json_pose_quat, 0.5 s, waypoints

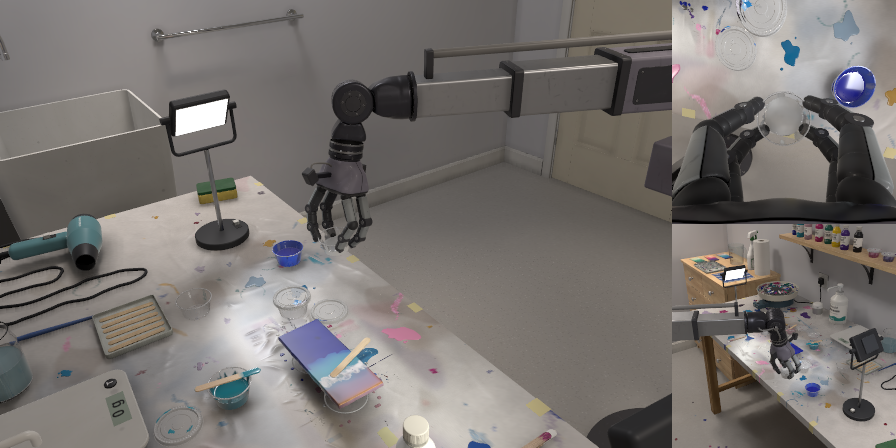R 402 736 77, -6 24 -97, 97 24 0, 42, tips 18 -29 147, 18 29 147, -18 26 146, -18 -26 146. Camera -353 1153 572, 77 -43 -48, -52 -85 -7
{"arm": {"position": [0.402, 0.736, 0.077], "rotation": [0.098, -0.612, -0.781, -0.078], "gripper": 0.042, "thumb": [0.018, -0.029, 0.147], "index": [0.018, 0.029, 0.147], "middle": [-0.018, 0.026, 0.146], "ring": [-0.018, -0.026, 0.146]}}

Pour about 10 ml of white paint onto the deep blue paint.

{"arm": {"position": [0.504, 0.761, 0.069], "rotation": [0.005, -0.528, -0.849, -0.005], "gripper": 0.027, "thumb": [0.018, -0.025, 0.146], "index": [0.018, 0.021, 0.145], "middle": [-0.018, 0.020, 0.145], "ring": [-0.018, -0.020, 0.145]}}
